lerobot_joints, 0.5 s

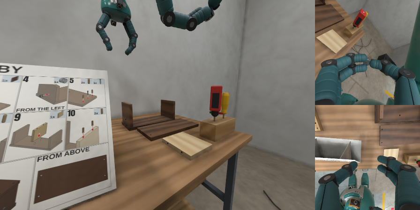R joints 144 55 -93 68 119 -104 135, 556 -158 349, -2 -2 -100, -1 -100 2, 44, tips 0 -31 146, 12 30 147, -12 30 147. L joints 141 41 -78 123 -97 30 -2, 276 -218 322, 0 -82 -57, -71 -39 58, 4, tips 0 13 130, 12 -9 131, -12 -8 130. Torso joints 400. Base. Camera 174 -52 207, 82 -56 -14, -57 -83 0
{"right_j1.pos": 143.8, "right_j2.pos": 55.3, "right_j3.pos": -93.2, "right_j4.pos": 68.4, "right_j5.pos": 119.4, "right_j6.pos": -103.7, "right_j7.pos": 134.6, "right_grip.pos": 35, "right_thumb_x.pos": 0.0, "right_thumb_y.pos": -31.0, "right_thumb_z.pos": 145.7, "right_index_x.pos": 11.5, "right_index_y.pos": 29.8, "right_index_z.pos": 146.7, "right_middle_x.pos": -11.5, "right_middle_y.pos": 30.2, "right_middle_z.pos": 147.0, "left_j1.pos": 141.1, "left_j2.pos": 41.0, "left_j3.pos": -77.9, "left_j4.pos": 123.4, "left_j5.pos": -96.6, "left_j6.pos": 30.5, "left_j7.pos": -2.4, "left_grip.pos": 3, "left_thumb_x.pos": 0.0, "left_thumb_y.pos": 12.6, "left_thumb_z.pos": 129.8, "left_index_x.pos": 11.5, "left_index_y.pos": -9.1, "left_index_z.pos": 130.6, "left_middle_x.pos": -11.5, "left_middle_y.pos": -7.8, "left_middle_z.pos": 130.3, "t1.pos": 400.3, "forward.pos": 0.0, "left.pos": 0.0, "turn_left.pos": 0.0}

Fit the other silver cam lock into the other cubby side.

{"right_j1.pos": 143.4, "right_j2.pos": 54.8, "right_j3.pos": -93.3, "right_j4.pos": 67.2, "right_j5.pos": 119.3, "right_j6.pos": -103.8, "right_j7.pos": 133.8, "right_grip.pos": 35, "right_thumb_x.pos": 0.0, "right_thumb_y.pos": -31.1, "right_thumb_z.pos": 145.6, "right_index_x.pos": 11.5, "right_index_y.pos": 29.6, "right_index_z.pos": 146.7, "right_middle_x.pos": -11.5, "right_middle_y.pos": 30.3, "right_middle_z.pos": 147.0, "left_j1.pos": 140.7, "left_j2.pos": 41.0, "left_j3.pos": -78.2, "left_j4.pos": 122.8, "left_j5.pos": -95.7, "left_j6.pos": 30.3, "left_j7.pos": -3.6, "left_grip.pos": 0, "left_thumb_x.pos": 0.0, "left_thumb_y.pos": 10.5, "left_thumb_z.pos": 129.0, "left_index_x.pos": 11.5, "left_index_y.pos": -6.2, "left_index_z.pos": 128.8, "left_middle_x.pos": -11.5, "left_middle_y.pos": -6.5, "left_middle_z.pos": 129.5, "t1.pos": 400.2, "forward.pos": 29.1, "left.pos": -10.7, "turn_left.pos": 0.0}
